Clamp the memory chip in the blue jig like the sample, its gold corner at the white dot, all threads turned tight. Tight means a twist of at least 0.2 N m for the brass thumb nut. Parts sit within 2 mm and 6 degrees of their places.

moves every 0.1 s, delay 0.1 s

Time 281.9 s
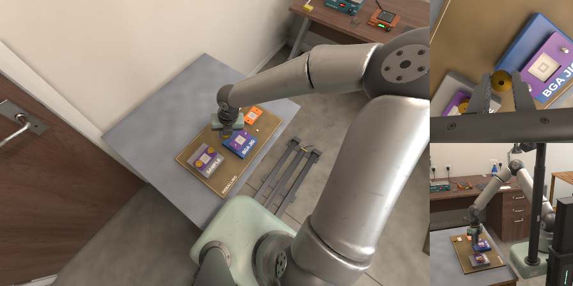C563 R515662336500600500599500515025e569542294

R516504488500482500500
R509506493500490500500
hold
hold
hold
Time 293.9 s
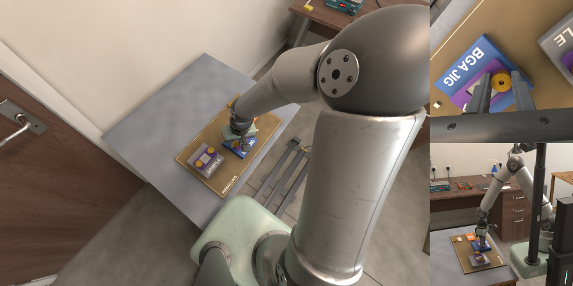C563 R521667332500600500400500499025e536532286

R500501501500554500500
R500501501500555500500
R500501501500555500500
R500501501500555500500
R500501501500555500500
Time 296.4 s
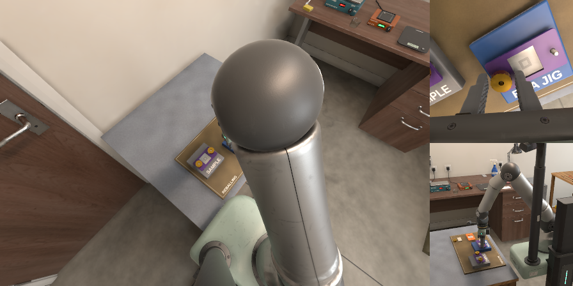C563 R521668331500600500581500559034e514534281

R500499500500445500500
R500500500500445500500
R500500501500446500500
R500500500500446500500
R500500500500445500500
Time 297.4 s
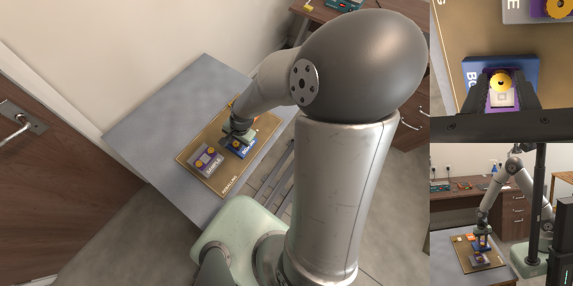C563 R521667332500600500409500542034e534532285

R500500500500446500500
R500500500500446500500
R500500500500445500500
R500501500500445500500
R500501500500446500500
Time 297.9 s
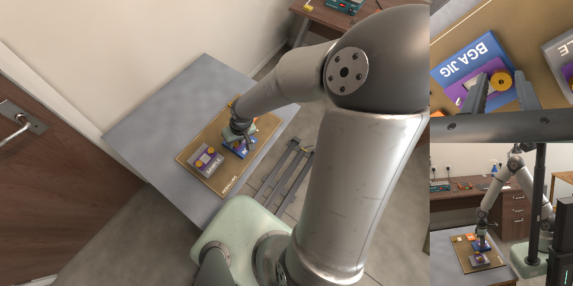C563 R521667332500600500413500451034e542533287

R500500500500446500500
R500500500500445500500
R500500500500445500500e515504504
R500500500500446500500
R500500499500446500500
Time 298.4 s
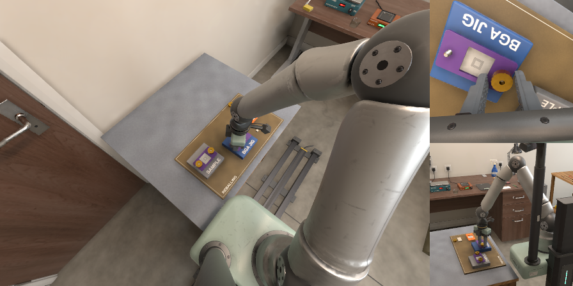C563 R521668332500600500498500400034e552535290

R501500500500446500500
R500500500500445500500
R500500500500445500500
R500500500500446500500
R500500500500446500500
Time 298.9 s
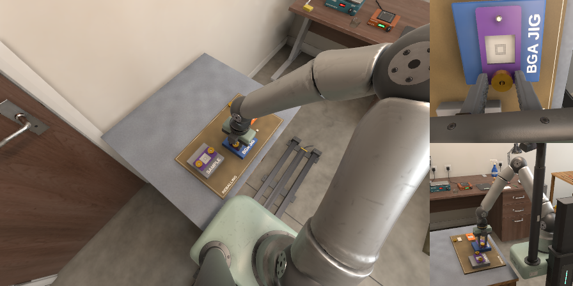C563 R521667332500600500590500457034e565540293

R500500500500448500500
R500501500500453500500
R500501500500464500500
R500500500500482501500
hold
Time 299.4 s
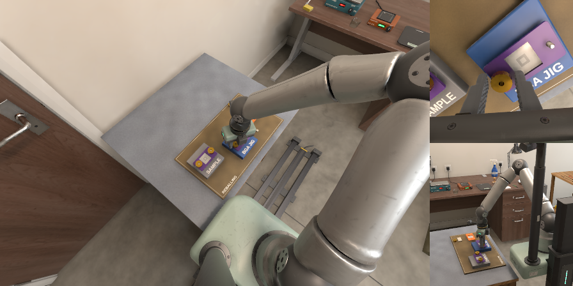C563 R521668332500600500593500537034e573545295

R500500499500500500500
R500500500500500500466
R500500500
hold
hold
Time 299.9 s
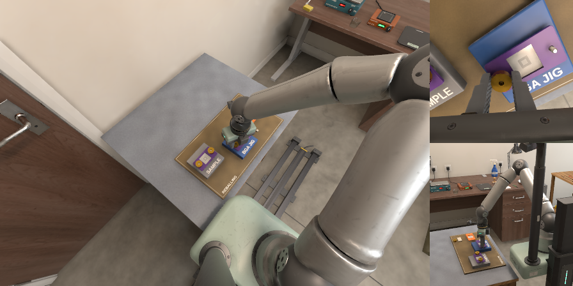C563 R521668332500600500592500538025e574545295

R500500500500507500500
R500500500500522500500
R500500500500537500500
R500500500500547500500
R500500500500553500500
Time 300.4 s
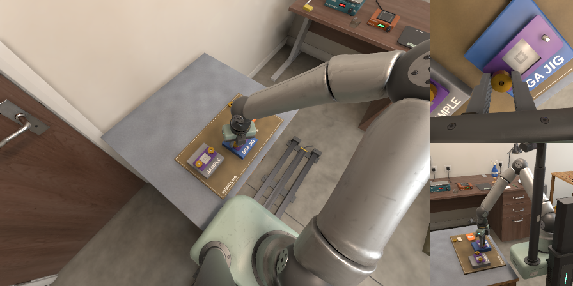C563 R521668332500600500600500499025e568541294

R500500500500555500500
R500500500500555500500
R499500500500554500500
R499500500499554500500
R499500500499555500500
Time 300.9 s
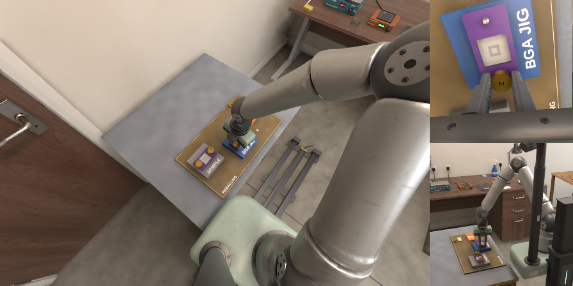C563 R521668332500600500550500414025e556536291

R499500500500555499500
R499500500500554499500
R499500501500555500500
R499500501500555500500
R499500501500554500500
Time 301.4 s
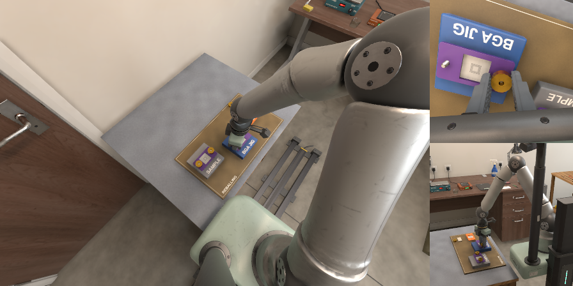C563 R521668332500600500450500413025e545533289

R499500501500555500500
R499500501501555500500
R499500501501555500500
R500500501500554500500
R500500501500554500500
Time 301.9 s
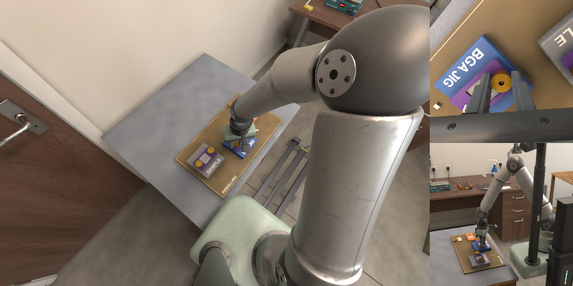C563 R521668331500600500400500499025e536532286

R500500501500555500500
R500501501501555500500
R500501501501555500500
R500501501500555500500
R500501501500554500500
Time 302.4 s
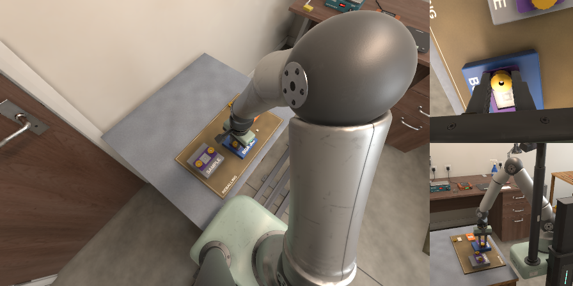C563 R521668331500600500449500586025e526532284

R500501501500554500500
R500501501500555499500
R500501501500555499500
R500501500500555500500
R500501500500555500500
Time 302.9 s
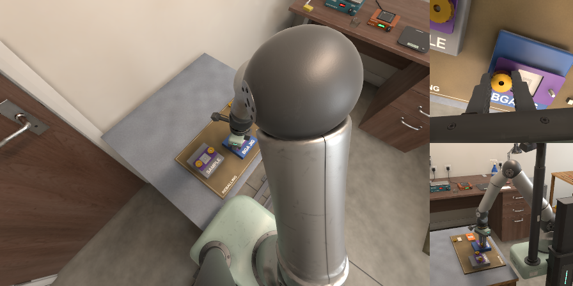C563 R521668332500600500549500587025e516534281

R500501500500552500500
R500501500500546500500
R500501500500536500500
R500501500500518500500
R500500500500505500500
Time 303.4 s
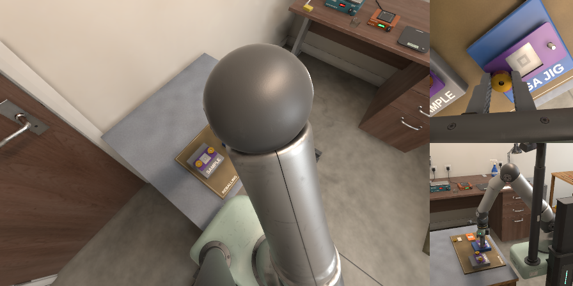C563 R521668332500600500597500524025e508536279

hold
hold
R500500500500499500510
R500500500500499500509
hold
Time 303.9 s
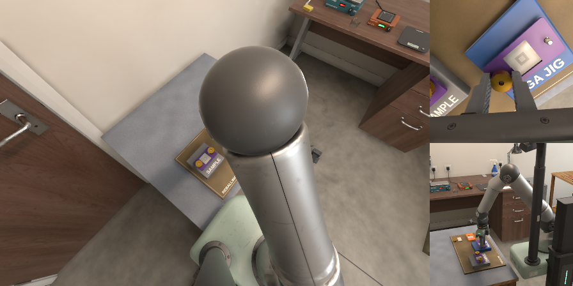C563 R521668332500600500597500523035e508536279

hold
R500500500500494500500
R500501500500478500500
R500500500500463500500
R500500500500453500500
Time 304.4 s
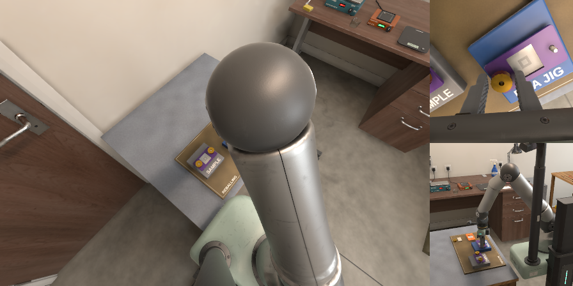C563 R521668332500600500586500551034e512535280

R500500500500447500500
R500500500500445500500
R500500500500446500500
R500500500500446500500
R500500500500445500500
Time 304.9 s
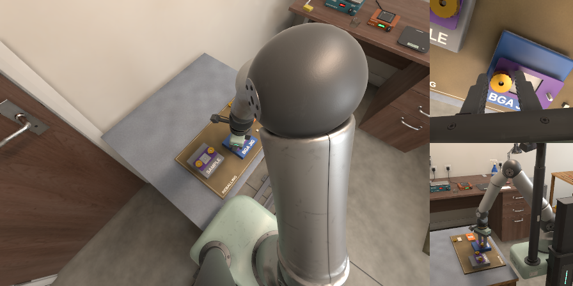C563 R521668332500600500501500600034e522533283

R500500500500445500500
R500500500500446500500
R500500500500446500500
R500500500499446500500
R500500500499445500500
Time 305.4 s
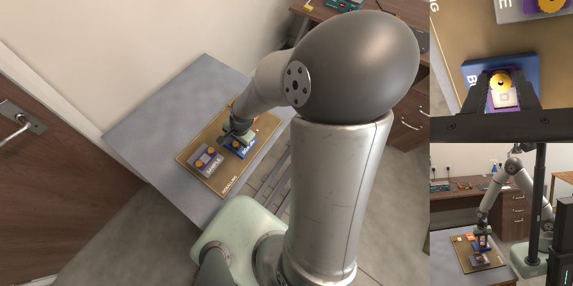C563 R521668332500600500420500560034e530532285

R500500500500445500500
R500500499500446500500
R500500500500446500500
R501500500500445500500
R500500500500445500500
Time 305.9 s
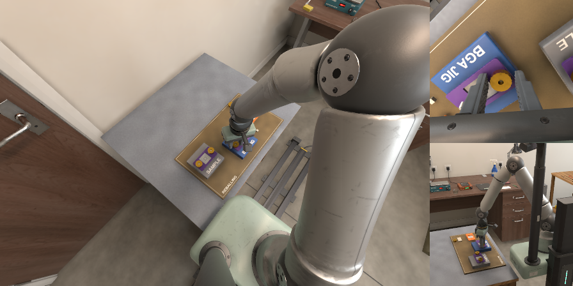C563 R521668332500600500413500451034e541533287

R500500500500446500500
R500500500500446500500
R500500500500446500500
R500501500500445500500
R500501500500445500500
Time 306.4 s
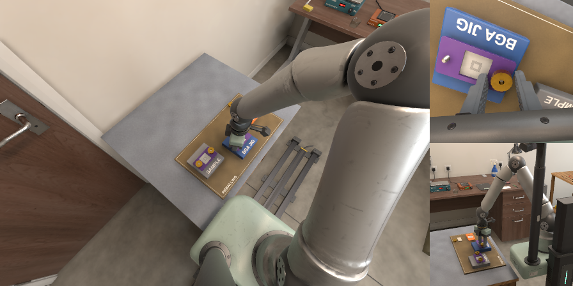C563 R521668332500600500487500401034e550534290

R500500500500445500500
R500500500500446500500
R500500500500446500500
R500500500500445500500
R500500500500445500500
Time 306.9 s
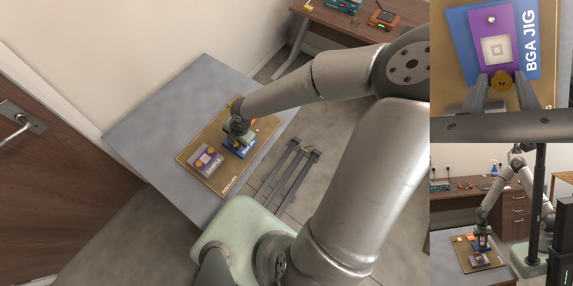C563 R521668332500600500585500448034e564539293

R500500500500446500500
R500500500500448500500
R500500500500453500500
R500500500500464500500
R500500500500482500500
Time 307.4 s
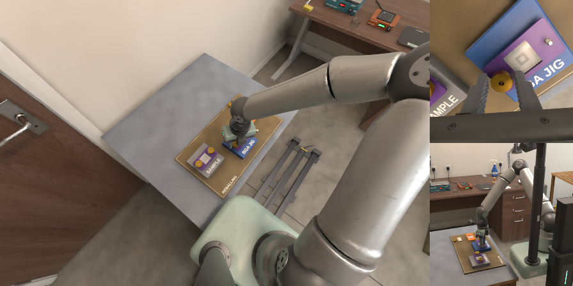C563 R521668332500600500594500534034e574545296

hold
hold
R500500500500500500466
hold
hold
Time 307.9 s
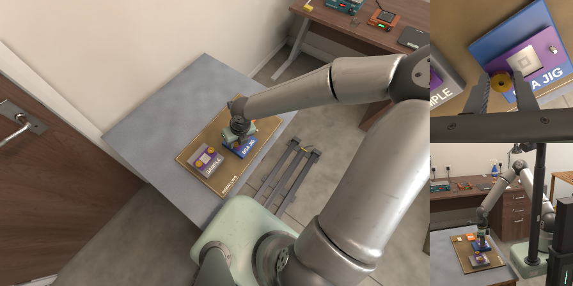C563 R521668332500600500592500539025e574545296

hold
R500500500500507500500
R500500500500523500500
R500500500500537500500
R500500500500547500500
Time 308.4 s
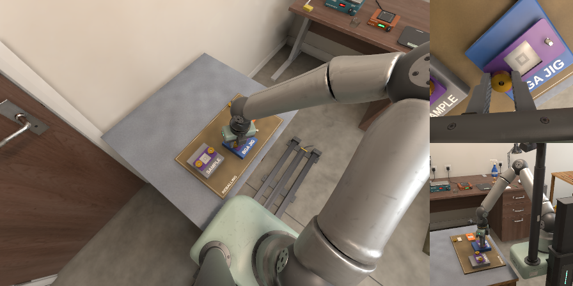C563 R521668332500600500600500508025e571543295

R500500500500553500500
R500501500500555500500
R499501500500555500500
R499501500500554500500
R499501500500554500500
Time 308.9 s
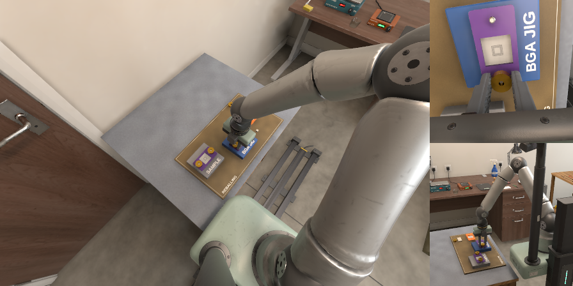C563 R521668332500600500559500419025e559537292

R499501500500555500500
R499501500500555500500
R499501500500555500500
R499501500500555500500
R499501501500555500500
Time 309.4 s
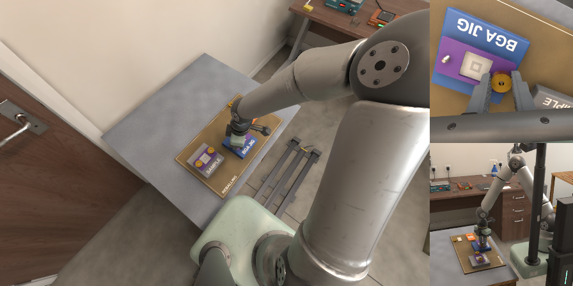C563 R521668331500600500459500409025e548534289

R499501501500554500500
R499501501500554500500
R499501501500555500500
R499501501500555500500
R499501501500555500500
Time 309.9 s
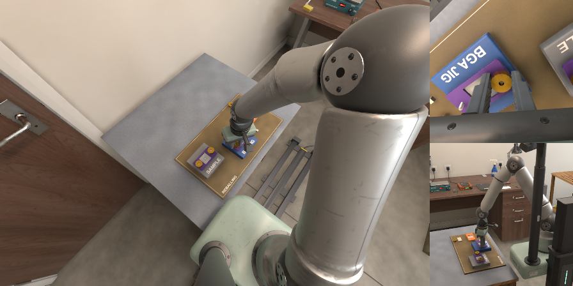C563 R521668331500600500402500478025e540533287

R500501501500555500500
R500501501500555500500
R500501501500555500500
R500501501500554500500
R500501501500554500500
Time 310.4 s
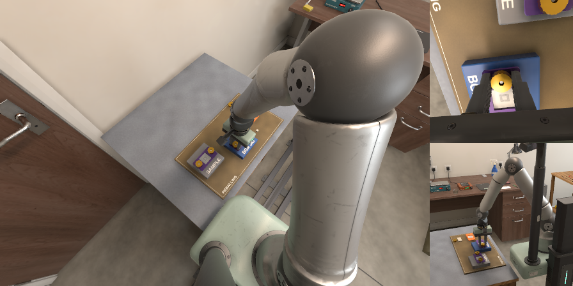C563 R521668331500600500440500580025e529532285

R500501501500555499500
R500501501500555499500
R501501501500555500500
R501501500500554500500
R501501500500554500500
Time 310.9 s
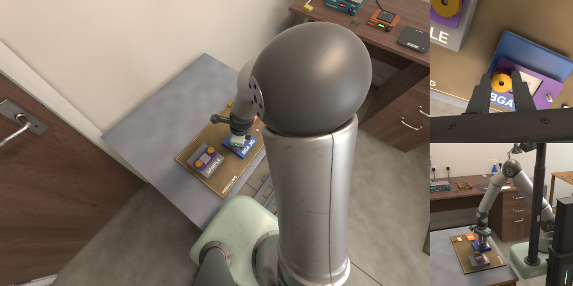C563 R521668332500600500539500592025e519534282

R500501500500555500500
R500501500500553499500
R500501500500547499500
R500501500500536500500
R500501499500519500500
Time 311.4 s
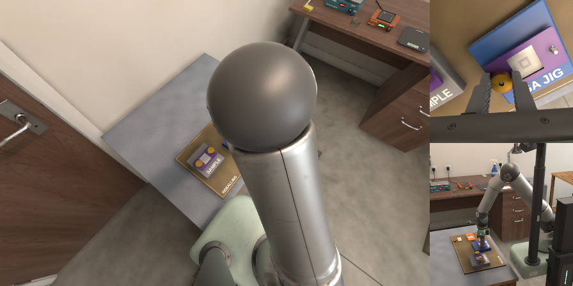C563 R521668332500600500596500527026e509536280

hold
hold
R500501500500500500510
R500501500500500500509
R500500500
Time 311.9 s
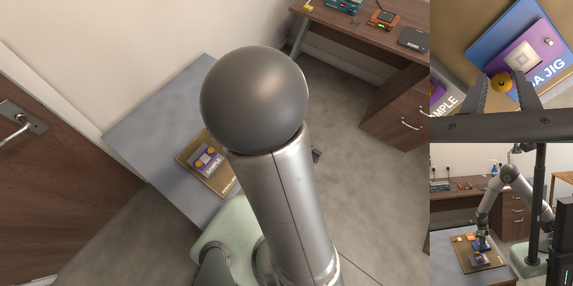C563 R521668332500600500597500522034e508536280

R500494500
R500489501500498500500
R500487508500486500500
R500488517499470500504
R500492523499458500500
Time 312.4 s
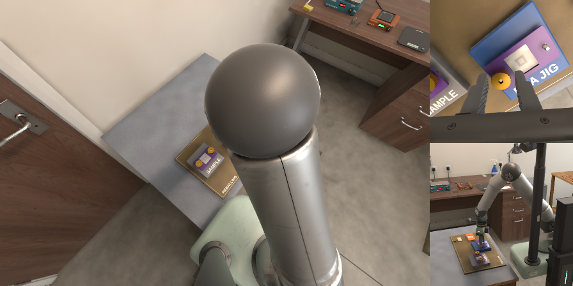C563 R521664334500600500593500537035e510535278

R499495525500453500500
R499497527500452500500
R499499527500451500500
R500500527500451500500e512508518
R499500526500451501500e513508517
